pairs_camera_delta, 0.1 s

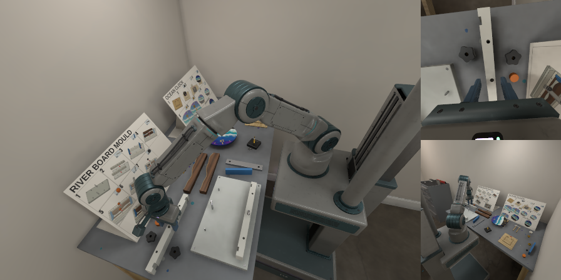R -147 299 669, 9 74 66, -94 -16 31, 44. Base. Camera 704, -9 -74 -66

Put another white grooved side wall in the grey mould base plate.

position x=+1 y=+14 z=+12 | base forward=+0 left=+0 turn_left=+0.0
